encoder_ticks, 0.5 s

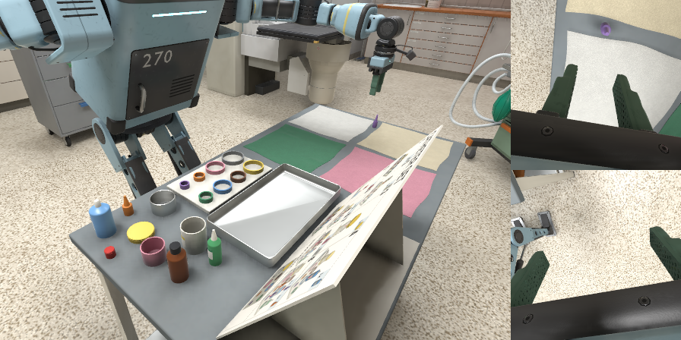R joints -43 52 81 120 86 -102 -7, 195 -592 184, 3 6 -100, 0 -100 -6, 110. L joints 107 69 -86 70 89 -84 1, 514 576 136, 1 0 -100, -1 -100 0, 40. Torso joints 412. Base. Camera 837 -552 472, -51 67 -54, 78 62 3
1563,2643,2971,3411,3029,886,1968,110,3268,2834,1065,2847,3057,1089,2056,40,412,0,0,2048

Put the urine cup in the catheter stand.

1684,2649,2844,3410,3031,904,2000,110,3266,2833,1064,2846,3057,1090,2056,40,413,0,0,2048
